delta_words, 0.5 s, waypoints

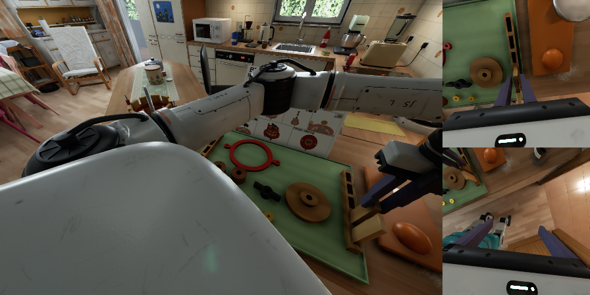R 369 123 -181, 0 100 0, 53 0 -85, 128. L 368 353 169, 1 100 0, 89 -1 -45, 23. Base. Head 58 44. Camera 470, 0 69 72, 100 0 0

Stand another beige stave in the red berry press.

R right 0 L up 5 tipaway 0 close 23 B500500500 E499500
